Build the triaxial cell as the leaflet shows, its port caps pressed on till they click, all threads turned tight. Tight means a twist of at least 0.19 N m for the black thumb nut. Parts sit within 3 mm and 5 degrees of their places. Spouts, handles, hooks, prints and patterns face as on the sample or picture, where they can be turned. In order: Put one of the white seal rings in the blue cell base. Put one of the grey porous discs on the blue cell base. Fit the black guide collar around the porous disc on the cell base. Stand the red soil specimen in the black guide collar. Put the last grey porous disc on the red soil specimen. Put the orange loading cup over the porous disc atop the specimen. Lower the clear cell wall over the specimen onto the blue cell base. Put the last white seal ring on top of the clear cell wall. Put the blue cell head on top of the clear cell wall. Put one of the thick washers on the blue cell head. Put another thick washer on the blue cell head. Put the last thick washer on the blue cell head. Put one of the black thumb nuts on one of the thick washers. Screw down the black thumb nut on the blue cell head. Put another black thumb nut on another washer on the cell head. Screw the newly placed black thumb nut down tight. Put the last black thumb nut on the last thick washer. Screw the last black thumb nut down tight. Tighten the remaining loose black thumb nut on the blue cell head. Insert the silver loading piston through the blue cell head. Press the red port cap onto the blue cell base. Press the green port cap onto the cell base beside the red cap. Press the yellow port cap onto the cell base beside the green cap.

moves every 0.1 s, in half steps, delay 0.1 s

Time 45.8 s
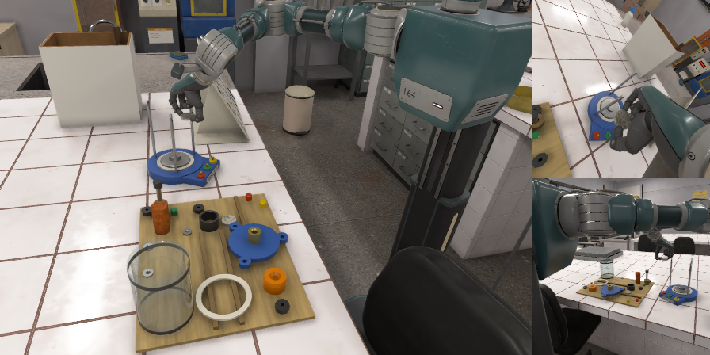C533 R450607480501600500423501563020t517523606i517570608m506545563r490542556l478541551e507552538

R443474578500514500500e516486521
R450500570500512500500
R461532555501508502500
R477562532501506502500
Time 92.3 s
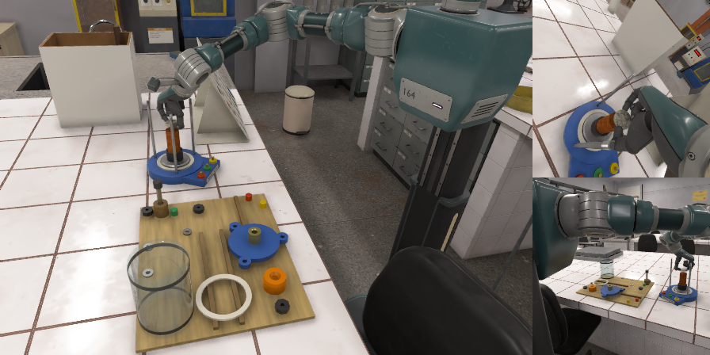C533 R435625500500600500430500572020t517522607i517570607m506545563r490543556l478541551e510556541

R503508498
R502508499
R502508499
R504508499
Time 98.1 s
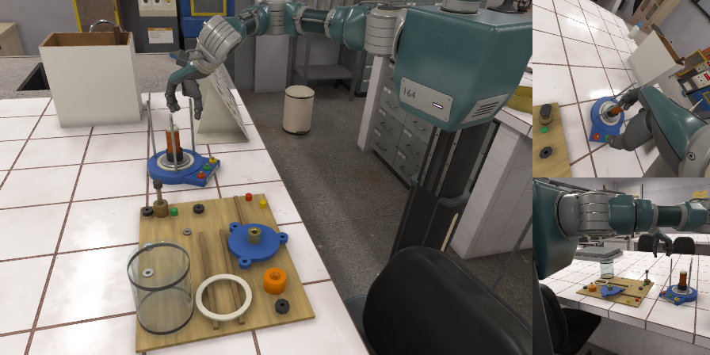C533 R453601472499600500415499552061t515509624i523585626m506585625r490540566l478539560e506553536

R559538415499478498500
R559536415499478498500
R559538415500480500500
R558538414500480500500
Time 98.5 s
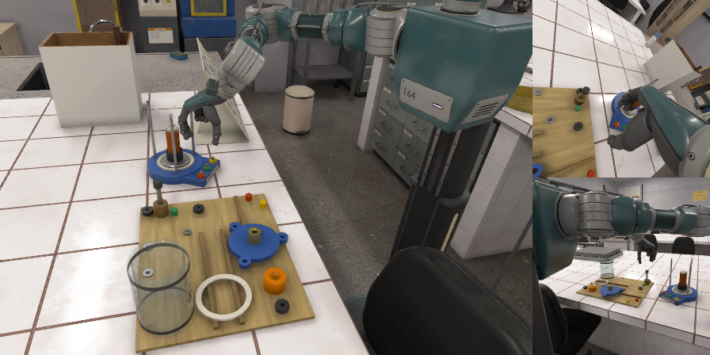C533 R466610453500600500407500537061t515509624i523585626m506585625r490540566l478539560e500557526

R558538414500478500500e476522438
R557536417500478500500e479522436
R557536417500478500500e483526430
R559538415500478500500e486528428
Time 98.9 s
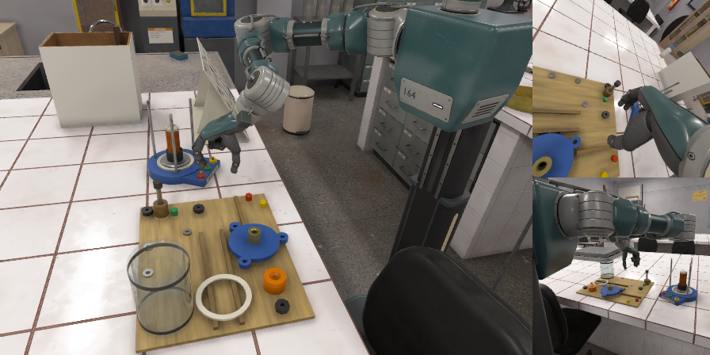C533 R478618434499600501402499522061t515509624i523585626m506585625r490540566l478539560e494562511

R559538415500478500500e491530424
R559538415500478500500e495530424
R557538417499478498500e501530424
R557536417497478500500e505526421
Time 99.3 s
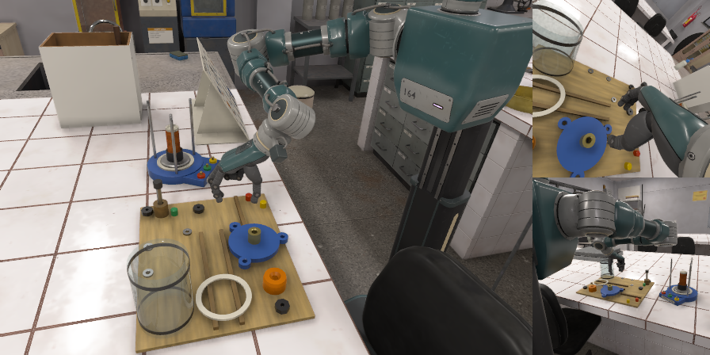C533 R490627416500600501400500505061t515509624i523585626m506585625r490540566l478539560e492569494

R557536417498478501500e510526420
R557536417500478500500e514526419
R556538418500480500500e518526424
R552538423500482500500e521524429
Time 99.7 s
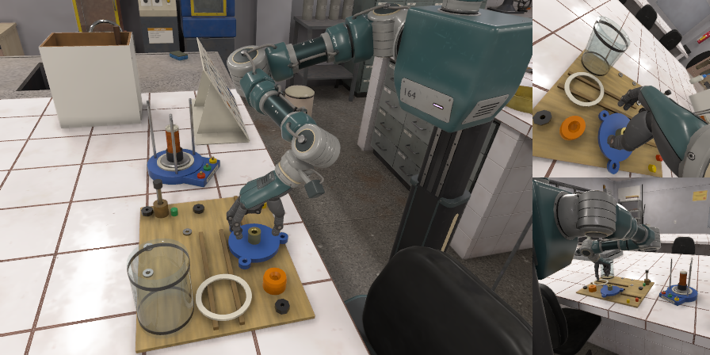C533 R502635398500600501401500489061t515509624i523585626m506585625r490540566l478539560e494575476

R541540441500484500500
R524542469
R510532490498496501500
R503514498
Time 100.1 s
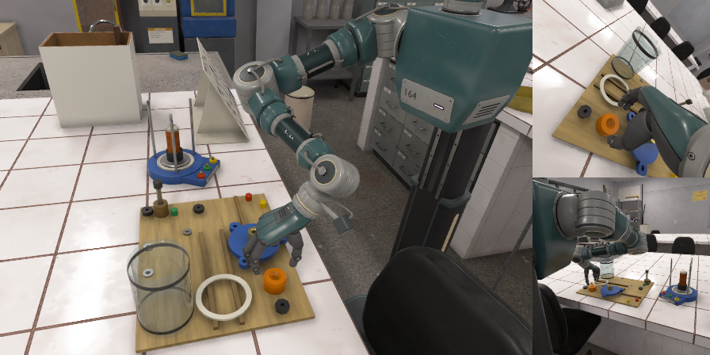C533 R511644385500600501402500478061t515509624i523585626m506585625r490540566l478539560e498580464

R502502499
hold
hold
R503516500
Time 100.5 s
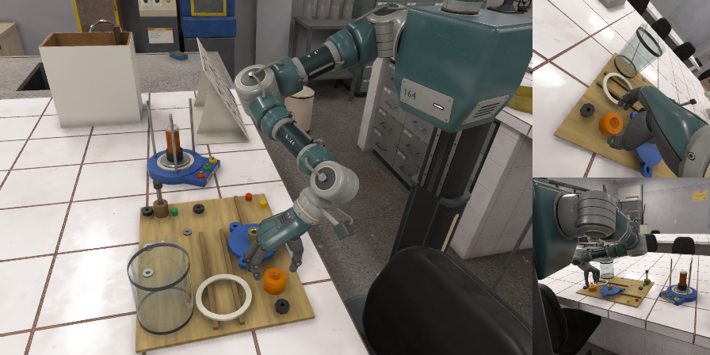C533 R511646385499600500403500477061t515509624i523585626m506585625r490540566l478539560e499581464

R504530502499502498500
R506534501
R503530500500500500500
R502518499
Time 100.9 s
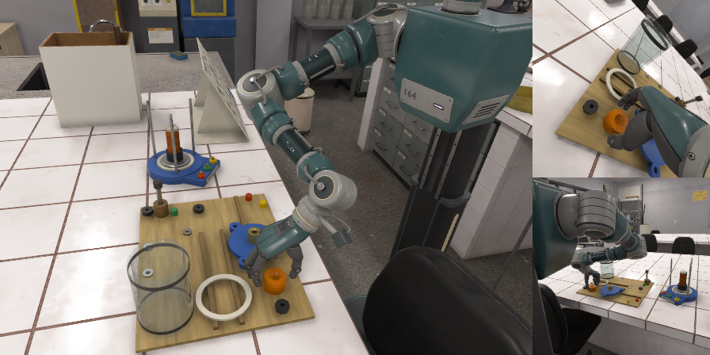C533 R511652385500600500402500478061t515509624i523585626m506585625r490540566l478539560e500584464

Re499496496
hold
Rt500503500i500498500m500497500
Rt500505500i500495500m500495500
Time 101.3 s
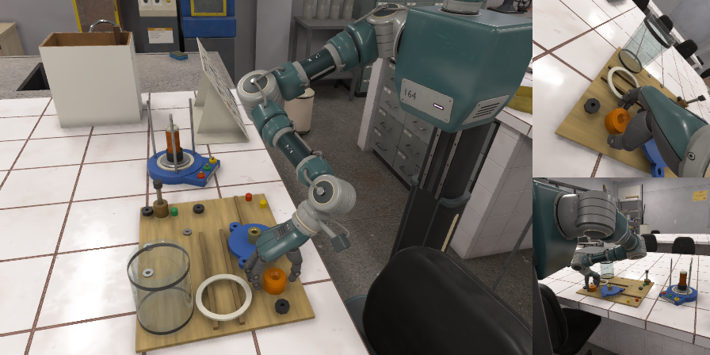C533 R511653385500600500402500478061t515509624i523585626m506585625r490540566l478539560e500585464

Rm500495500
Rt500505500i500495500m500495500
Rt500504500i500495500m500495500
Rt500504500i500495500m500495500
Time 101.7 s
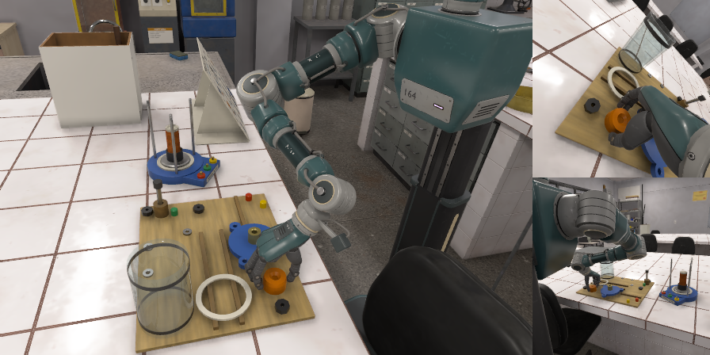C533 R511653385500600500402500478049t515514624i523579626m506578625r490540566l478539560e500585464

Rt500504500i500495500m500495500
Rt500499500i500495500m501500500
Rt500503499i500499499m500499499r500500499
Rt500509499i500498499m500497499r500500498l501501498
Rt501514498i500496499m500494498r500500497l501500497
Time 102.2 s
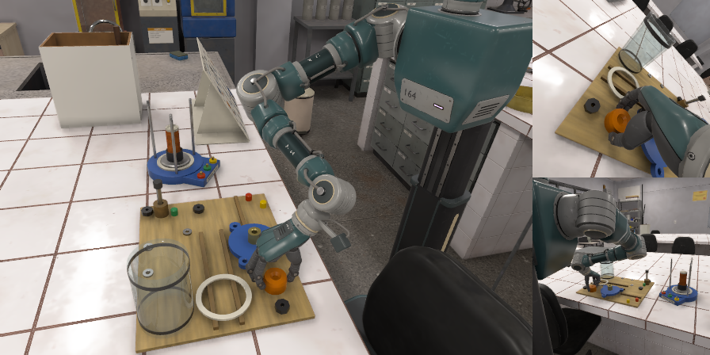C533 R511653385500600500402500478046t515514624i524574626m507576625r490540566l478539560e500585464

Rr500500497l501500497
Ri499494500m500493499r500500497l501500497
Rt500511499r500500497
Ri499494499r500500497l500500498
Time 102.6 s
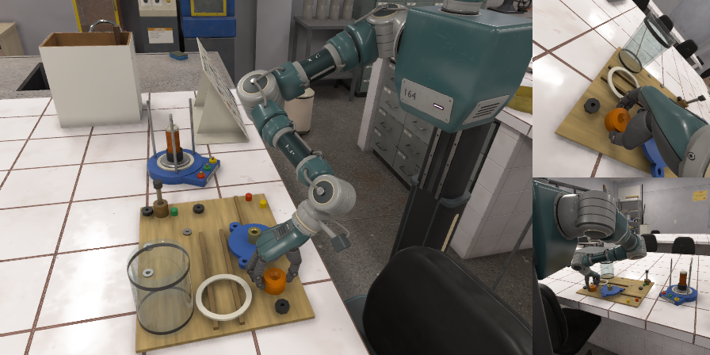C533 R511653385500600500402500478044t516517624i524575625m507576625r490540563l479539557e500585464

Rr500500497l500500498
hold
R503494500t501512498r500501497l500501498
R499474506500502500500
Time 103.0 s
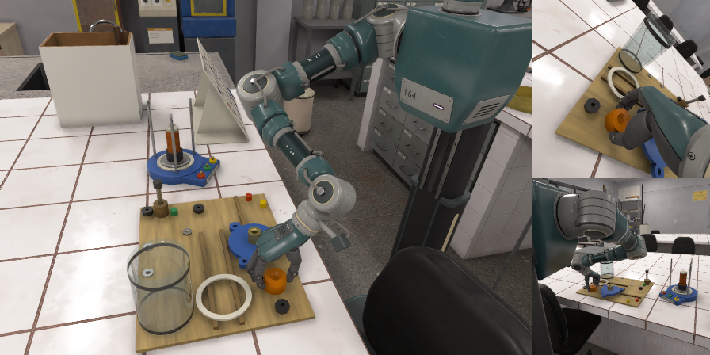C533 R511653385500600500402500478044t515516624i524574625m506575625r491540559l479539554e500585464

R492452516500504500500
R475446539500510500500r499501499l500501498
R461450562500516500500e476472558
R454452575500520500500e475466569
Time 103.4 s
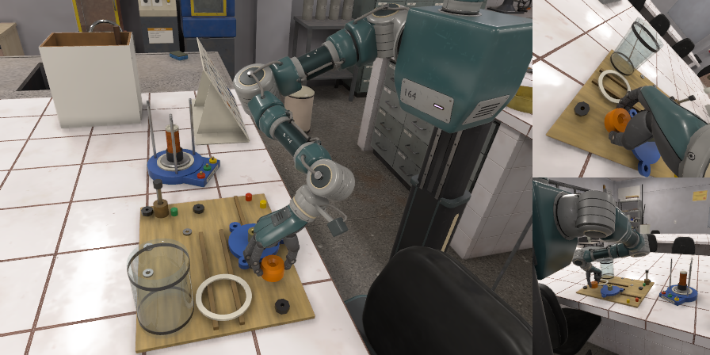C533 R508645389500600500402500482044t516516624i524574625m506575625r490541557l479540552e498581468

R450454580500520500500r500501499l500501499e479466576
R450456580500520500500e486470578
R449456579500522500500e490470580
R449456579500522500500e495468579
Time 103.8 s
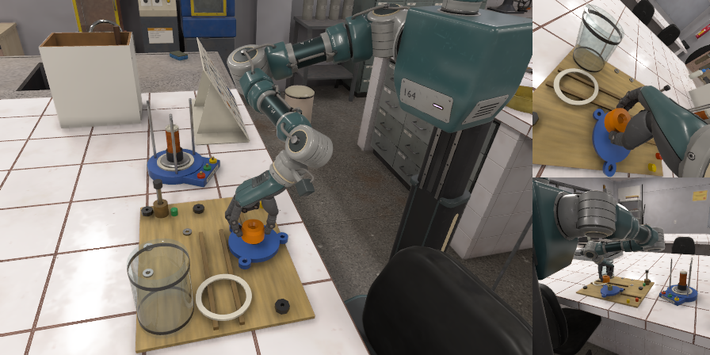C533 R497635406500600499400500496044t516516624i524574625m506575625r490542556l478542551e493574485

R449454581501520502500e500466580
R450454580503520500500e505468579
R449454579502522499500e509470578
R449456579500522500500e513468578
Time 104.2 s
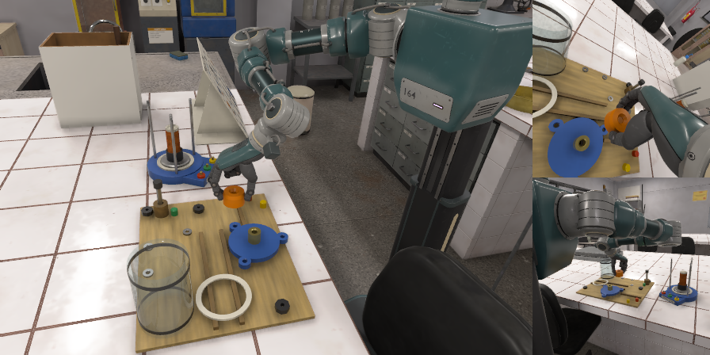C533 R485626424500600499401500512044t516516624i524574625m506575625r490542556l478542550e493567503

R450456580500520500500e518468574
R450454580501520502500e521470572
R450456580501522502500e523468568
R448454580500522500500
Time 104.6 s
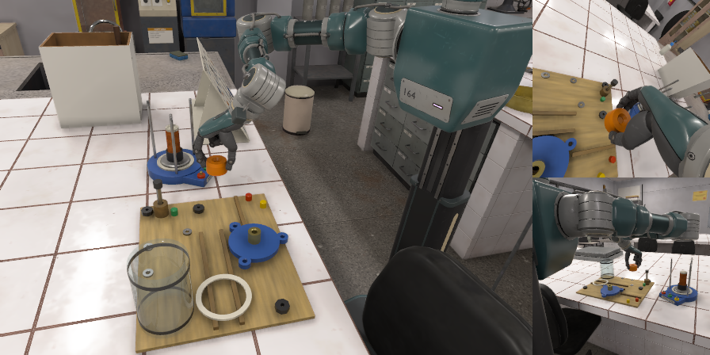C533 R473616442500600499404500528044t516516624i524574625m506575625r490542556l478542550e497560519

R449454579500520500500
R450456580500520500500
R450454580501522502500
R449454579501522502500
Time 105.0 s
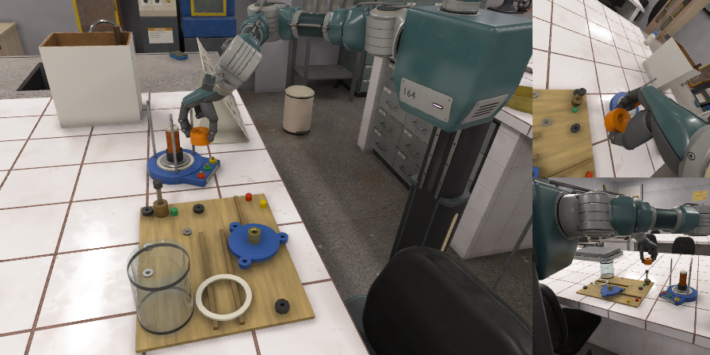C533 R461607460500600499410501543044t516516624i524574625m506575625r490542556l478542550e503555531

R449456579500520500500
R449454581500520500500
R449456581501522502500
R450460580501522502500e514484519
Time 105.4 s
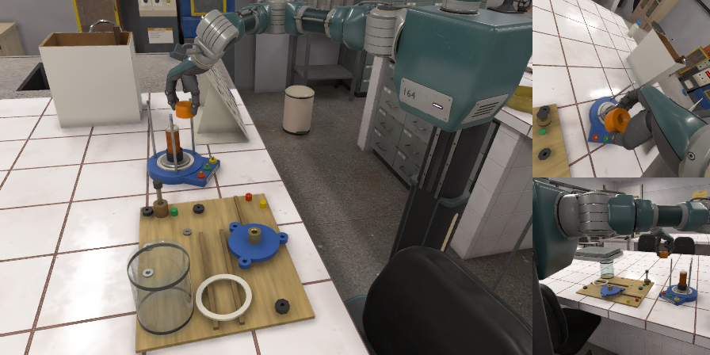C533 R449597478500600499418501557044t516516624i524574625m506575625r490542556l478542550e508552539

R449470579500520500500
R456498568500518500500
R468530554501514502500
R481558532501508502500
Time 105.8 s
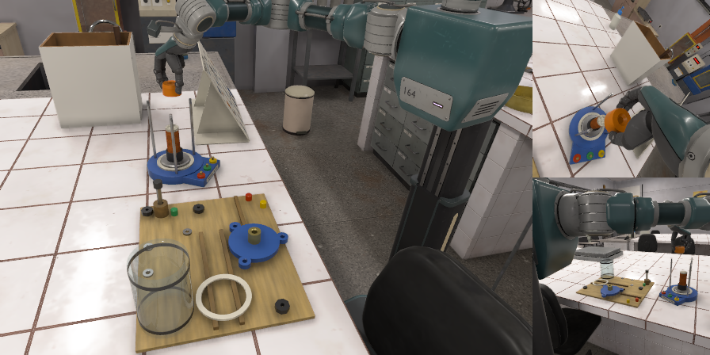C533 R438592495501600498427502569044t516516624i524574625m506575625r490542556l478542550e511550542

R494576515501504502500
R500582503
R503578500
R504558499
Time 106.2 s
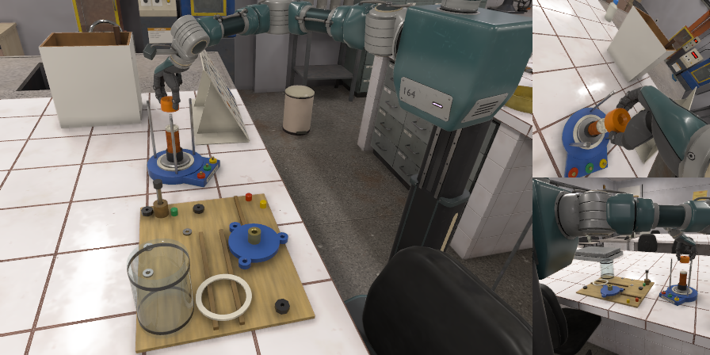C533 R435607500500600499430501571044t516516624i524574625m506575626r490542556l478542550e511553543

R504534499
hold
R503500498
R503498498
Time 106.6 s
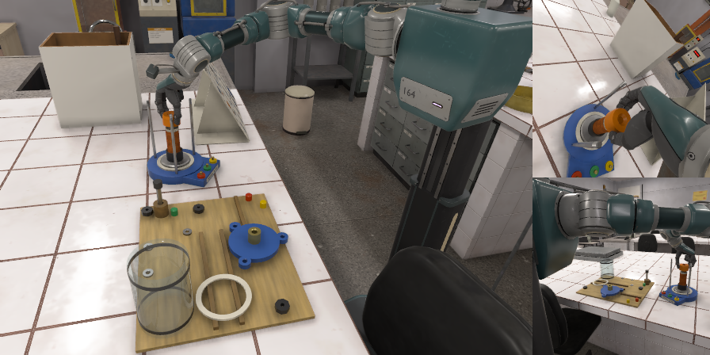C533 R435617500500600499430501571044t516516624i524574625m506575626r490542556l478542550e511555542

hold
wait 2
R503500500
R502504499502500499500
R502508499503500498500
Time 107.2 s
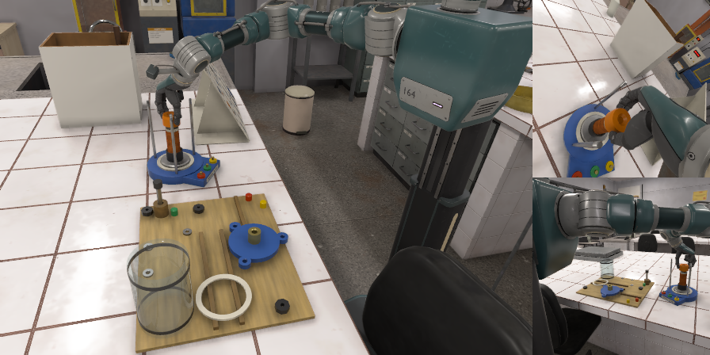C533 R435617500500600499430500571044t516516624i524574625m506575626r490542556l478542550e511555542

R502508499505500496500
R502508499
R503510500e492496493
R504510499t499512499m500494498r500501500
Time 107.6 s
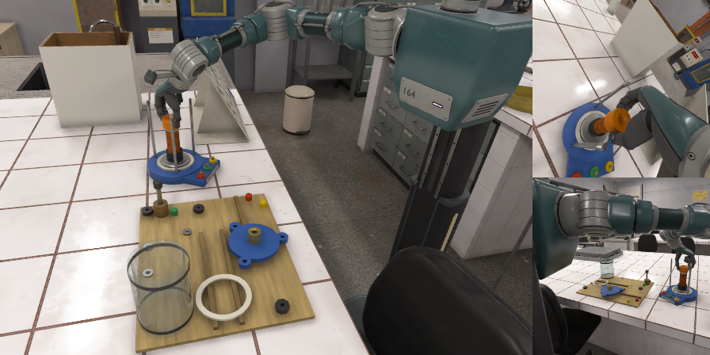C533 R435620500502600502430500571044t516516624i524574625m506575626r490542556l478542550e510556541

R504506499
R504508499
R503510500
R502510499
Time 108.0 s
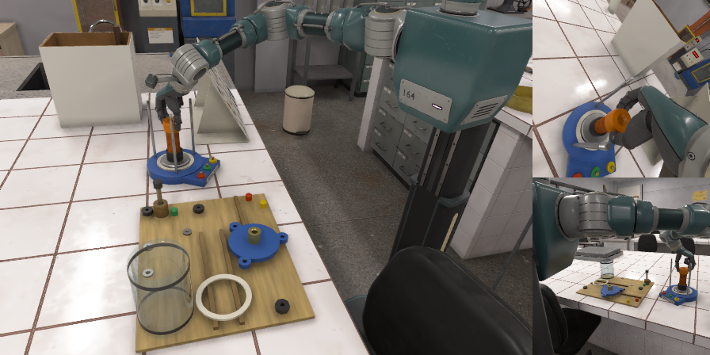C533 R435622500502600501430500571044t514516625i524574625m506575625r490543556l478542550e510556540

R503510498
R504498499t502512498
hold
hold
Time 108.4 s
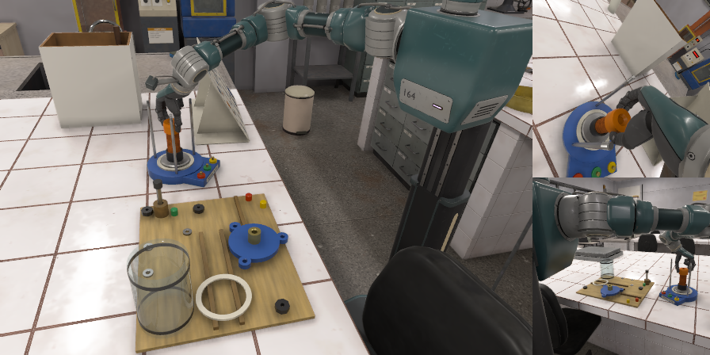C533 R435623500502600501430500571044t515516625i524574625m506575625r490543556l478542550e509556540

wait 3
Rt501511499i499496500
Rt500505500i500498500m500498500
Rt500499500i500500499m500501500
Rt500499500i500501500
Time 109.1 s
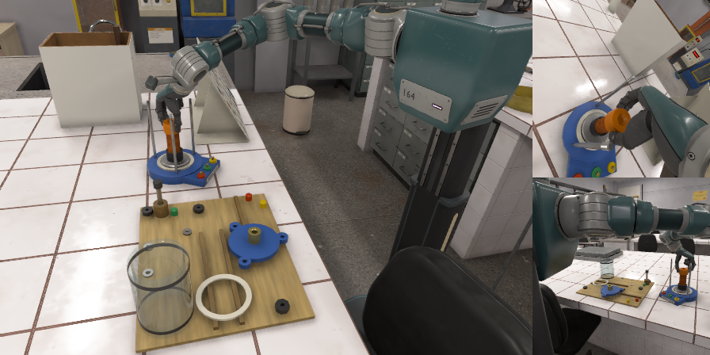C533 R435623500502600501430500571045t515515625i524575625m506575625r490543556l478542550e509556540

Rt500498500i500502500m500502500
Rt500498500i500502500m500502500
Rt500496500i500504500m500504500
Rt500495500i500508500m500507500r500498503l500498504
Rr500498506l500499503
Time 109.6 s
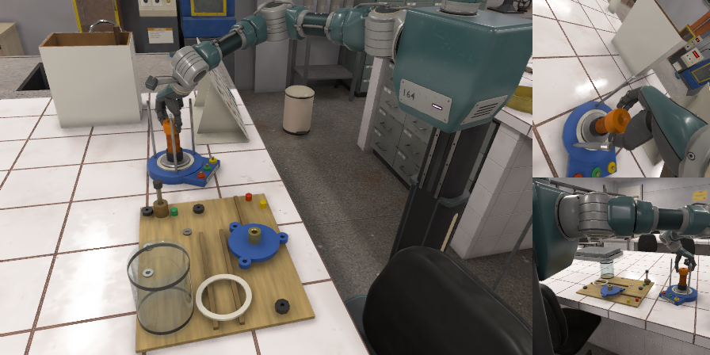C533 R435623500502600501430500571052t515512625i524579625m507579625r490543556l478542551e509556540

Rm500504500r500499504l501498506
Rr500500502l501499503
Rr500500502l500500502
Rl500500502
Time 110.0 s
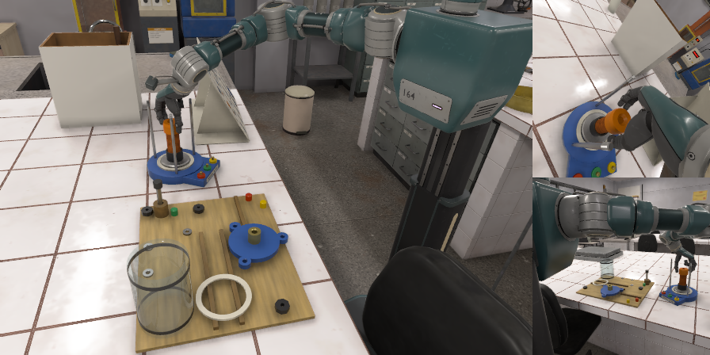C533 R435623500502600501430500571061t515508625i524584625m507584625r490541562l478540556e509556540

Rr500500502
Rr500500502
R502490499r500500502l500500502
R502478499r500500502
R504474499
R504476499r500499501
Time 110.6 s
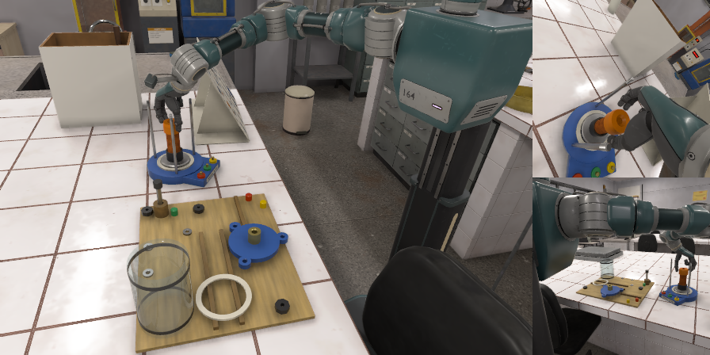C533 R435621500502600501430500572061t515508625i524584625m507584625r490541565l478539559e509556540

Rr500499501
R502494499
hold
hold
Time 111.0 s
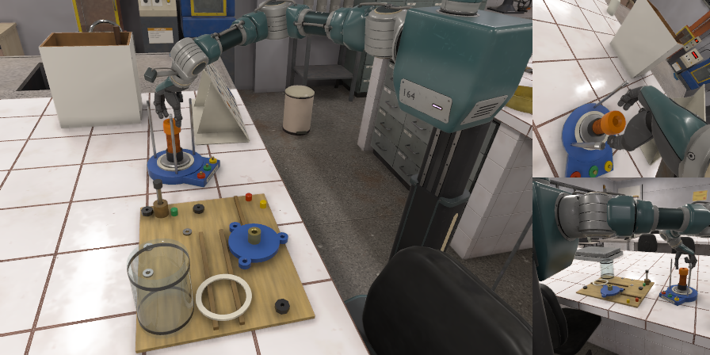C533 R435618500502600501430500571061t515508625i524584625m507584625r490540566l478540559e510555541

R504496499
Rt500498500i500505500m500502500
Rt500485500i500518497m500511499r499501508l501499503
Rt498470494i499531491m499525495r498515535l501500519
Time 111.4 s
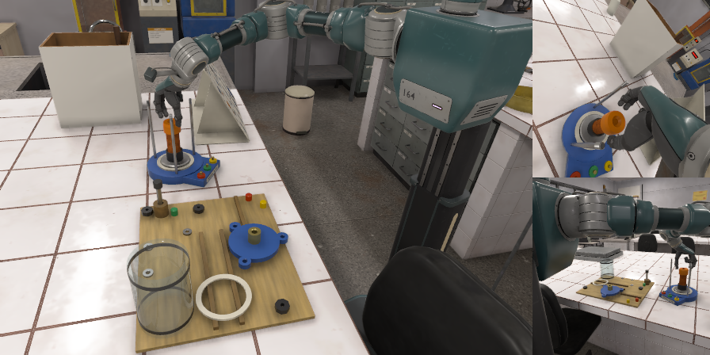C533 R435618500502600501430500571064t515507625i524587625m507586625r490540566l478540559e510555541

Rt499465487i497532487m498535489r496553548l496527543
Rt501470482i497527485m498532486r498585529l490567535
Rt501482486i498516489r499575504l490580507
Rm499511492l493557485
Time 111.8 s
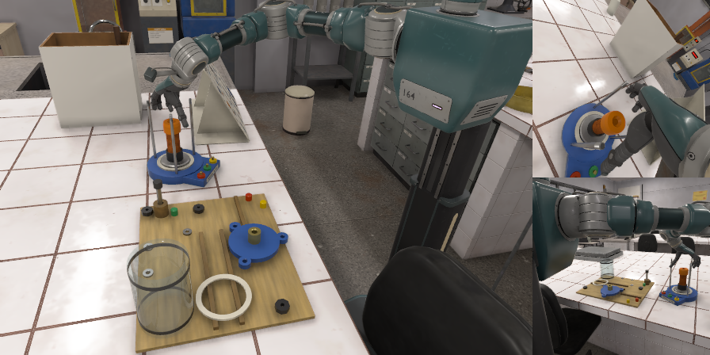C533 R435618500502600501430500571096t515468611i521625611m505623613r487605615l472582606e510555541

Ri500503498r501514493l500524484
Rt500501501i500500501m500499501r500501500l502504496
R503482498t500507506i500494506m500492507r500493506l504491508
R503458498t500512509i500488510m500489510r500488510
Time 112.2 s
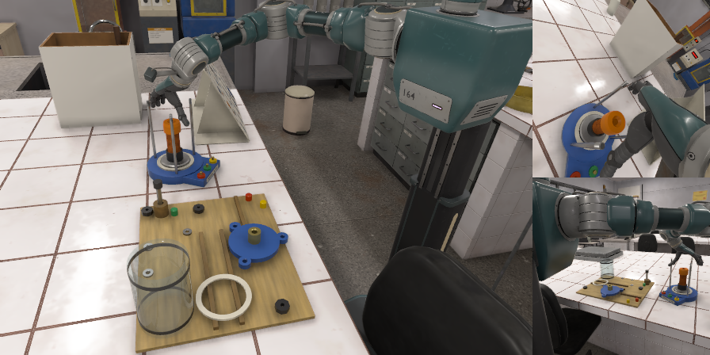C533 R435617500502600502430500571096t515464607i521629608m504628610r487629606l470620589e510555541

R504432495t500512509i500487510m500488509r500489509l501492507
R505410486502498499500t500509506i500488508m500495504r500495504
R509414463502494499500t500505503i500494504m500494503r500495503
R513434435500490500500t500504502i500497502m500496502r500496502
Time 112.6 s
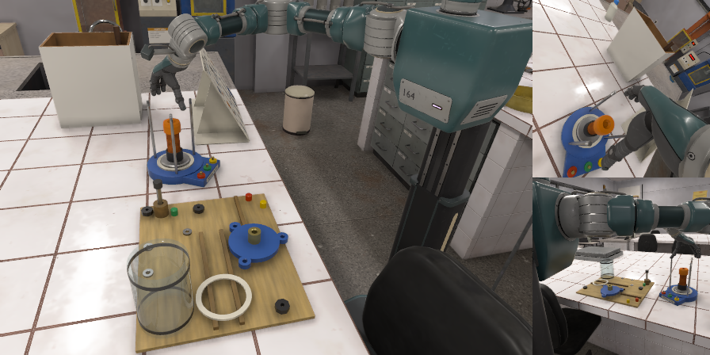C533 R435601498502600502429500571096t515477617i521614619m504617619r487617616l472611598e510553541

R518464414500486500500t500500501m500499500e473488468
R520490400500482500500t500498498i500496501m500497501
R520504394500482500500t500496498i500499500m500499501
R522512396500482500500t500502500m500501500
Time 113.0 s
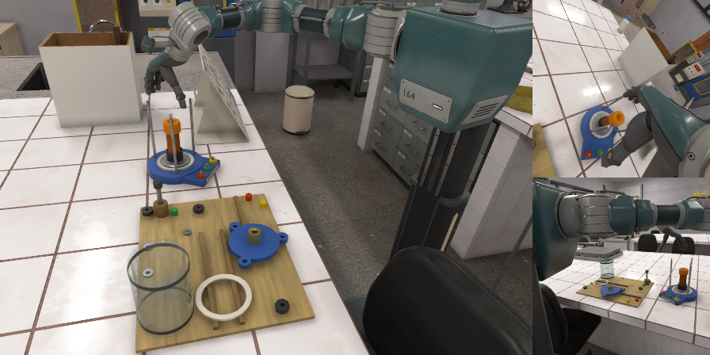C533 R438595478502600502422500562096t515478618i521611621m504613621r488614618l472611598e504550534

R522514396498482501500t500504502i500499501m500501500
R522514396497482500500t500499500i501502499e470502440
R522512396499482498500t500499499i500501499
R520510397498482501500t500501501i500501500m500499501
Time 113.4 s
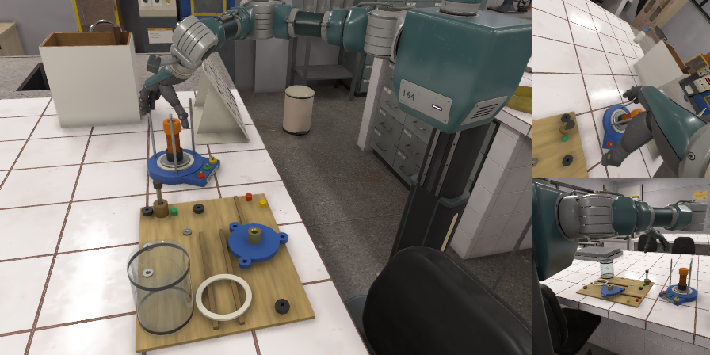C533 R442599456502600502414501551096t515479618i521612620m504614621r488613618l472611598e497552521

R520512397498482501500
R520514397500482500500t500502501
R522514396500482500500
R522512396498482501500e487504422
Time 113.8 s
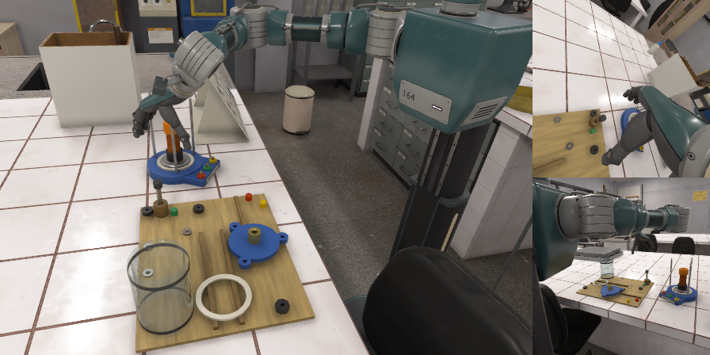C533 R446602433502600502408501539096t515481619i521612621m504613622r488613618l472611598e492554505

R522512396498482501500e491504422
R522512396498482501500e495508421
R522514396498482501500e499508416
R519514396498482501500e503506415
